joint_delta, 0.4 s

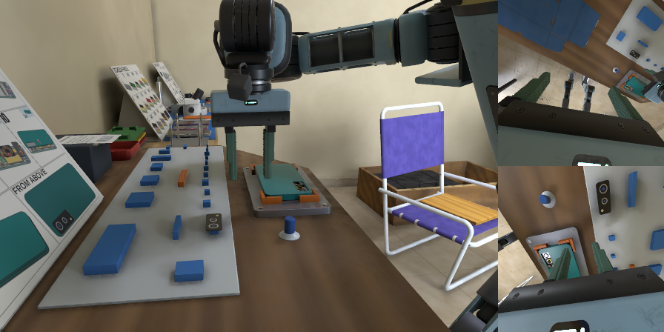R joints 110 47 -74 111 84 -99 -12, 489 -219 60, 0 0 -100, 97 -26 -1, 42. L joints 140 19 -74 86 -75 112 -108, 500 73 284, 0 0 -100, 0 -100 0, 110. Torso joints 320. Base. Camera 669 261 226, -33 -90 -30, -94 35 -1

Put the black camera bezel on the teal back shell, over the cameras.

R512386491346470502458491 L500500500500500500500500 B500500500
